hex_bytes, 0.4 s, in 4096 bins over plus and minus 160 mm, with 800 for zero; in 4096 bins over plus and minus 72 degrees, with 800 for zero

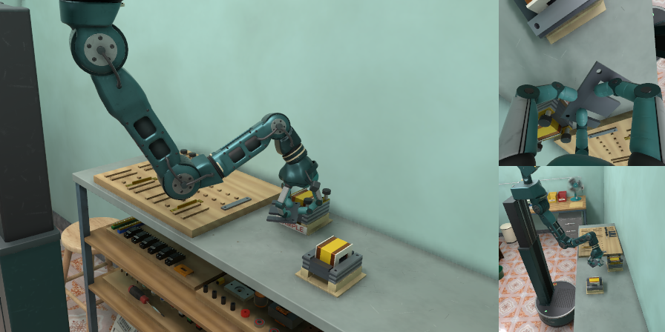R 145 562 1118, -2 100 2, -98 -2 18, 34, tips 0 -17 135, 25 15 137, -26 15 137. Base. Camera 665, 2 36 93, 100 -5 0

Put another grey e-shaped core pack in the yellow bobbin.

B3D3E17777E47FD9AADEC80080D7F37F37F37F380D7F37F3800800800
